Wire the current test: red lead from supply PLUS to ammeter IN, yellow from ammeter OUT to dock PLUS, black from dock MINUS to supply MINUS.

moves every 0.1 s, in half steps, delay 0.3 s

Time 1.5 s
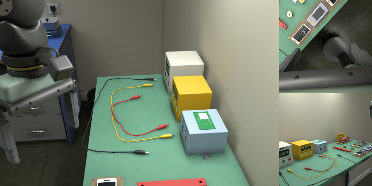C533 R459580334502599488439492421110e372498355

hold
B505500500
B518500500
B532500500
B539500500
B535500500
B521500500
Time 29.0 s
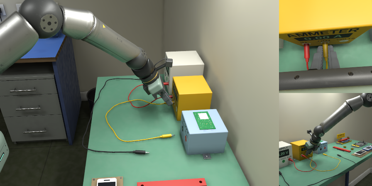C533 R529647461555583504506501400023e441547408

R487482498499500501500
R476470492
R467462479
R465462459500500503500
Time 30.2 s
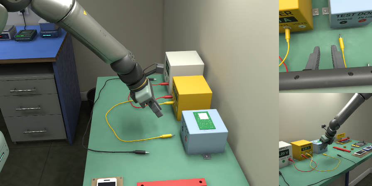C533 R517639432551586503506500400024e433527394

R499504487
hold
hold
R507516502500496500500
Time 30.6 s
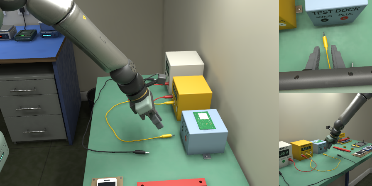C533 R516642421549587503505500400024e434525388

R514532503500492500500
R520540504500490500500
R518542502500488500500
R515536502
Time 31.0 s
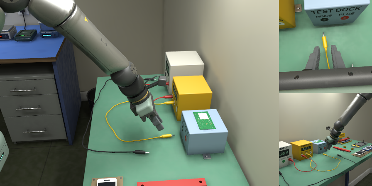C533 R517644422549587504508500400024e435526389

R510528502500496500500
R507522505
R507518502
hold
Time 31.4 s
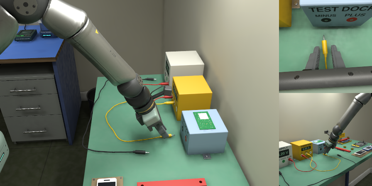C533 R521653422548587507514500401024e440532390

R500502500
R500502500500500500476
hold
R501502499
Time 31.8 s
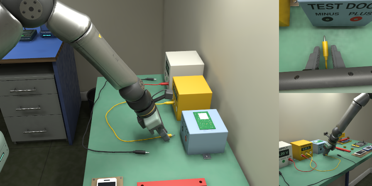C533 R522655422548587507515500401024e442535391

hold
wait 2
R500488497
R499474493500502500500
R498460474500506500500
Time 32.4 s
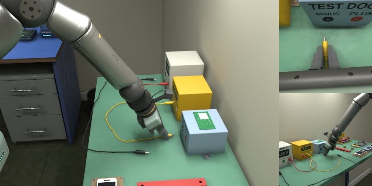C533 R522655423548587507515500401010e442535392

R498460456500508500500
R505472446500508500500
R512490448500508500500
R520500465500506500500
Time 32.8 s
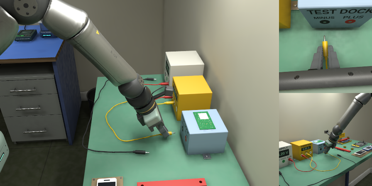C533 R522649419549587506512500401010e439529386

R522500482500504500500
R514500495
hold
hold
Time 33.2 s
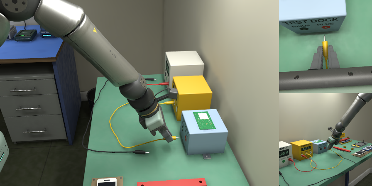C533 R524647409549587503507500400010e441529381

hold
hold
R508500500
R515500502
R521500502
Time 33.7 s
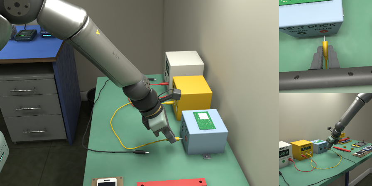C533 R526647409549587503506500400010e441529381

R520500501
R523500501
R527500500
R528498501
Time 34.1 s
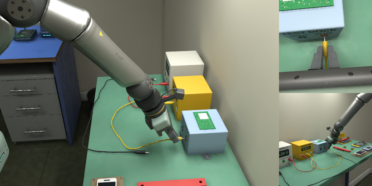C533 R529647409548587503506500400010e444531379

R533498500
R523498501
R508498500
R503500500
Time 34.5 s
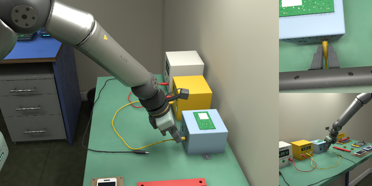C533 R531647409547588503506500400010e446533376

R497500500
R494500500
hold
hold
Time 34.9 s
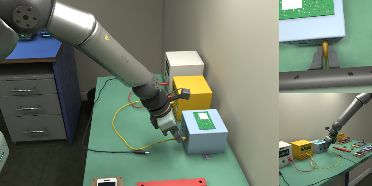C533 R532647409548588503506500400010e446533377

R500500500500500500500
hold
hold
hold
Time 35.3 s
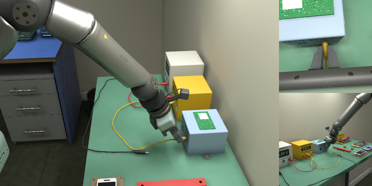C533 R532647409549587503506500400010e445532378

R497500500500500500514
hold
hold
hold
R499494499
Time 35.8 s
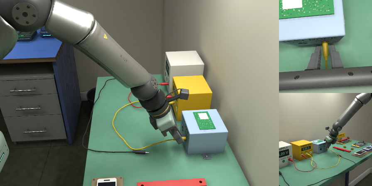C533 R531647409549587503506500400024e445533378

R490484498
R479472498
R466464499500502500500
R451464497500504503500
R428474493500508503500
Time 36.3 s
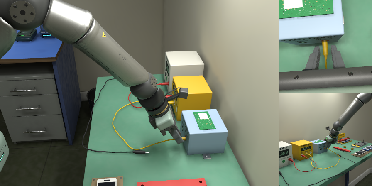C533 R530645409549587503506500400024e444531378

R413488488499514501500
R404500491499516501500
R408510489500516503500
R418516488500516503500
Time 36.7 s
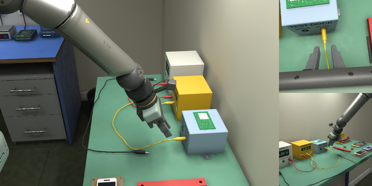C533 R519638408548587502503500400024e434522378

R434518490500512503500
R456514494500508500500
R473510495500506500500
hold
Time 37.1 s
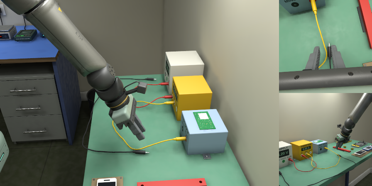C533 R497640406547588495490500401024e419515389

R499502499
hold
hold
R516502494
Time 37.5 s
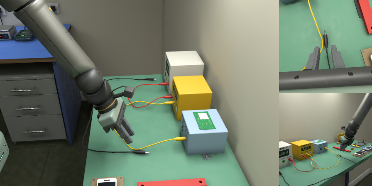C533 R492642405547588494486500401024e417515392

R530504486500498500500
R542510480500496500500
R547514481500496500500
R542530486
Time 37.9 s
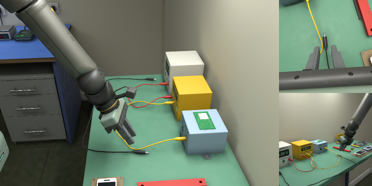C533 R495642404547588494486500401024e418515392

R529544493500498500500
R518542499
R513530499
R505516506
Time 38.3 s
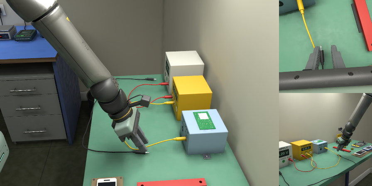C533 R504647400547588495489500401024e426520390

R502504514
R502498514
R500500511
R493508510
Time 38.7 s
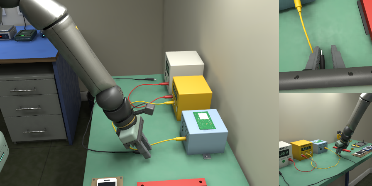C533 R506653401547588495489500401024e429526397

R486512505
R476510503
R470506503
R474504505
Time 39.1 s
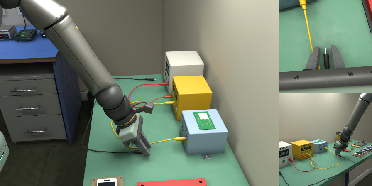C533 R505654403547588495489500401024e428527400

R482504501
hold
R497502500
hold
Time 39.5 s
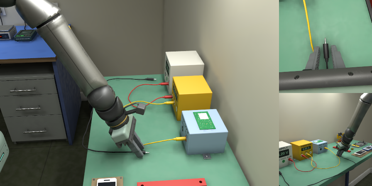C533 R499655404547588495489500401024e422528409

R497502500500500500476
hold
R499502501
hold
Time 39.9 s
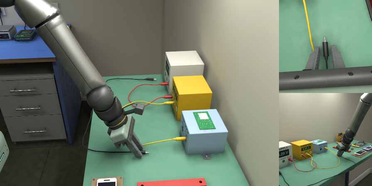C533 R499655404547588495489500401024e422528410

hold
hold
R500488497
R499470496
R499452493500498500500
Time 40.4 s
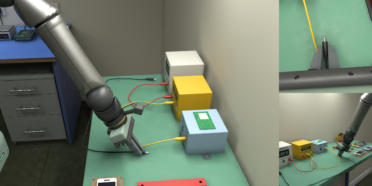C533 R499655404547588495489500401011e421528411

R499442493
R504448499500496500500
R514462509500494500500
R529482525500494500500
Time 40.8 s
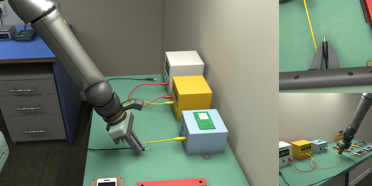C533 R498649403547588495490500401011e422522400

R544494539501492501500
R557502553500488500500
R566502559501484499500
R561506555501486499500
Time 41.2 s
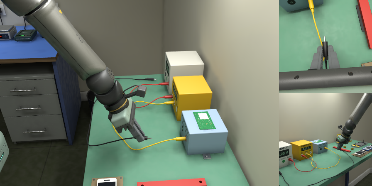C533 R502641405547588497493500400011e424517386

R555510542500490500500
R544516527500494500500
R538520514501498499500
R528520507
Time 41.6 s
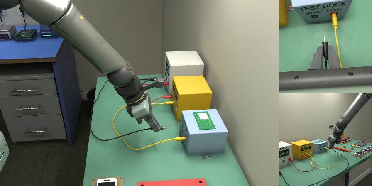C533 R515641417547588502503500400011e435524383

R521518502
R511510500
hold
R500498500
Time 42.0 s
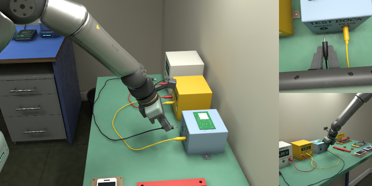C533 R523646421547588503506500400011e442531384

hold
R503500500
R508500500
R516500499
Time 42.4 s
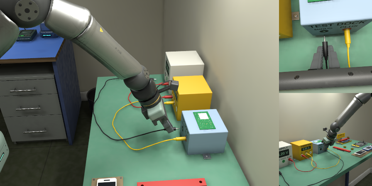C533 R525647422547588503506500400011e443532384

R520500501
R520500501
R523498501
R526498498
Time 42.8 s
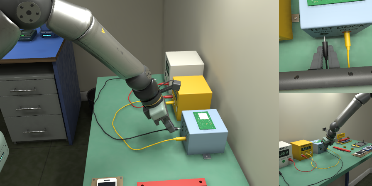C533 R527647421547588503506500400011e444533383

R527498500
R530498500
R518496499
R510498499
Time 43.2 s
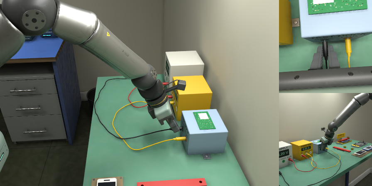C533 R530647422546589503506500400011e447536381

R501498499
R496498498
R496498498
hold
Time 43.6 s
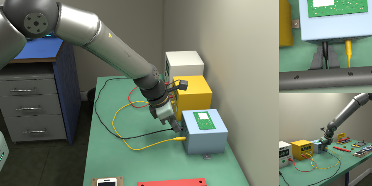C533 R531647422546589503506500400011e447536381

hold
R500500500500500500500
hold
hold
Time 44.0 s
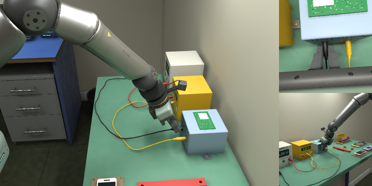C533 R531647422547588504506501400011e447536382

hold
R497500500500500500514
hold
R500498500
hold
